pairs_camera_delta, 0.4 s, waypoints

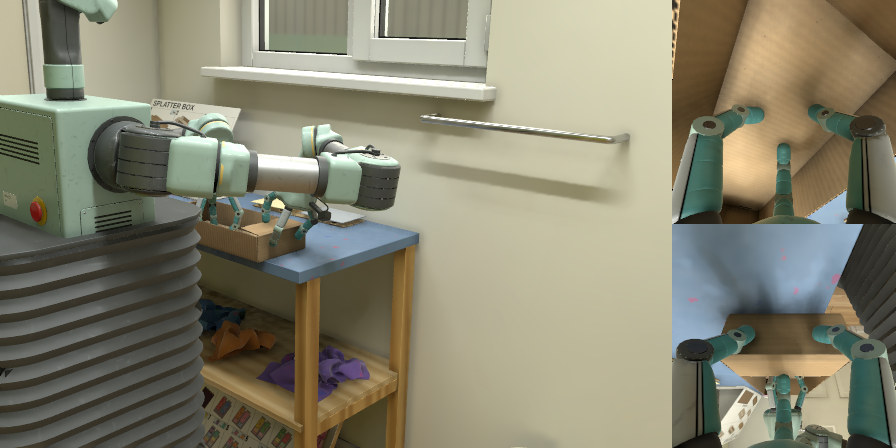R -126 16 1582, -38 76 52, -89 -15 -42, 76, tips 0 -45 146, 39 22 146, -42 24 147. L -294 11 1735, -2 96 27, -32 -26 91, 55, tips 0 39 146, 29 -17 145, -29 -17 145. Base. Camera 483, 2 -97 -26

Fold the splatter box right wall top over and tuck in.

R: position x=-1 y=+13 z=+5 rotation rx=-7.7 ry=+2.1 rz=-8.6 grip=-24 thumb thumb_x=+0 thumb_y=+11 thumb_z=+0 index index_x=-12 index_y=-6 index_z=+0 middle middle_x=+12 middle_y=-6 middle_z=+0 | L: position x=-1 y=+10 z=+1 rotation rx=-0.8 ry=+0.2 rz=+0.3 grip=+8 thumb thumb_x=+0 thumb_y=+1 thumb_z=+0 index index_x=+5 index_y=-3 index_z=+2 middle middle_x=-5 middle_y=-2 middle_z=+1 | base forward=+0 left=+0 turn_left=+0.0
